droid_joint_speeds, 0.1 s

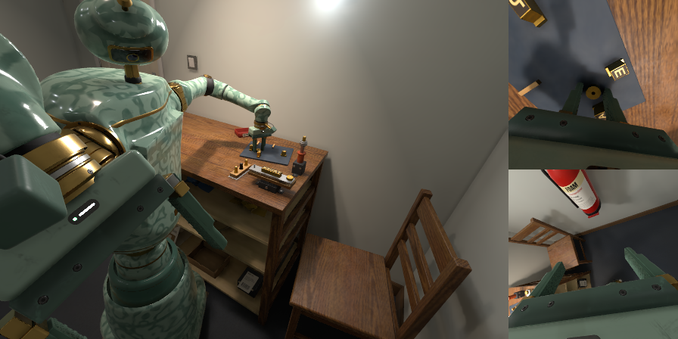R joints -25 75 90 132 150 -139 -68, 327 -453 328, 58 -4 -81, -44 -85 -27, 110. L joints 112 84 -119 98 -117 87 -70, 414 513 25, -1 0 -100, -85 -52 1, 38. Torso joints 281. Base. Camera 390 -574 532, 1 86 -50, 100 3 6

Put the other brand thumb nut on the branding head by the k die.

[0.00, 0.00, 0.00, 0.00, 0.00, 0.00, 0.00, 0.00, 0.01, -0.01, 0.01, -0.01, 0.00, 0.02, -0.01, 1.00, 0.000, 0.000, 0.000, 0.00]
